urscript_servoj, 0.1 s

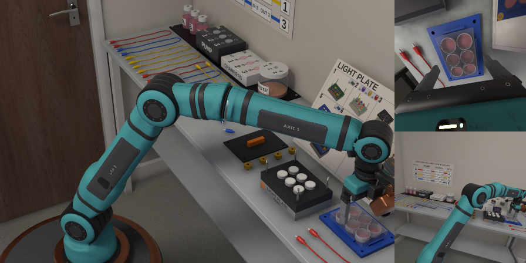R joints 42 26 70 0 84 41, 694 -576 66, 0 0 -100, 99 11 0, 104. Base. Camera -118 -1504 1110, 30 77 -56, 93 -37 -2
servoj([0.7394, 0.4560, 1.2140, 0.0022, 1.4694, 0.7187])
rq_move(15)
set_base([0.000, 0.000, 0.0000])

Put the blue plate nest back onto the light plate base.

servoj([0.7395, 0.4564, 1.2436, 0.0022, 1.4391, 0.7190])
rq_move(0)
set_base([0.000, 0.000, 0.0001])
